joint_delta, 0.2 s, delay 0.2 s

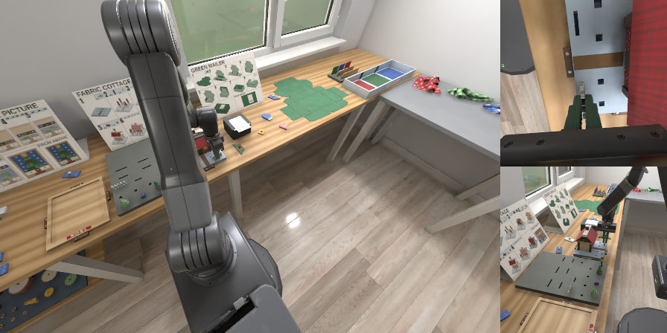R joints 20 45 98 0 37 -110, 458 -213 51, 0 0 -100, 100 0 0, 5. Torso joints 433. Base. Camera -106 -41 706, 51 -33 -80, -54 -84 0

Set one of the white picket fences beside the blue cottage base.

R500514501500484500495 B500500500
